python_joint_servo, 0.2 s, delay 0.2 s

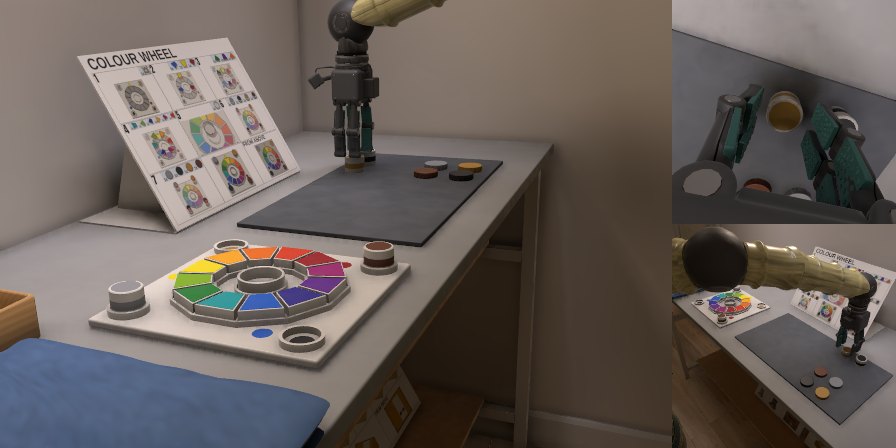R joints 118 46 34 67 -56 -68 -4, 874 -569 60, 0 0 -100, 15 -99 0, 51. Torso joints 552. Camera 143 639 343, 52 -80 -30, -85 -53 -3
arm.servo_j([2.058, 0.795, 0.595, 1.167, -0.979, -1.187, -0.061])
arm.gripper.move(0.051)
torso.move(0.552)

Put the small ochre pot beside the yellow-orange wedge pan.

arm.servo_j([2.044, 0.795, 0.591, 1.167, -0.978, -1.169, -0.063])
